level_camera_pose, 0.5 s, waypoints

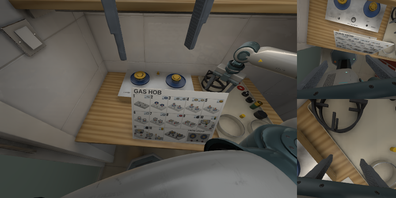R 421 481 417, 0 100 1, 65 0 -76, 92. L 19 92 197, 1 100 0, 96 -1 27, 128. Base. Camera 587, 0 80 60, 100 0 0
R605620354500600501565500424092 L505523299501600500596499527128 B500500500

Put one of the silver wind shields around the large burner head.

R620629316501600500565500424092
